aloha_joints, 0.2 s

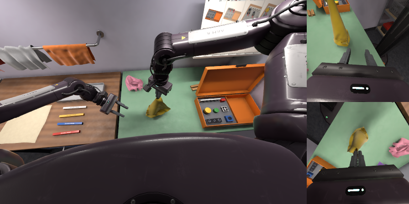R joints 105 26 -111 109 -71 11 36, 418 -64 220, -5 4 -100, 69 73 0, 2. L joints 69 60 -98 97 -53 39 13, 374 144 142, -32 -75 -59, -91 41 -2, 44. Torso joints 800. Base. Head -6 62. Camera 120 -5 712, 47 -5 -88, -10 -99 0
[1.207, 1.052, -1.709, 1.698, -0.919, 0.689, 0.231, 0.40, 1.833, 0.448, -1.931, 1.899, -1.233, 0.192, 0.621, 0.02, 0.800, 0.000, 0.000, 0.000, -0.101, 1.079]

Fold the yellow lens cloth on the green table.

[1.122, 1.076, -1.665, 1.696, -0.803, 0.748, 0.290, 0.40, 1.935, 0.458, -1.932, 1.958, -1.240, 0.265, 0.708, 0.00, 0.796, 0.000, 0.000, 0.000, -0.101, 1.079]
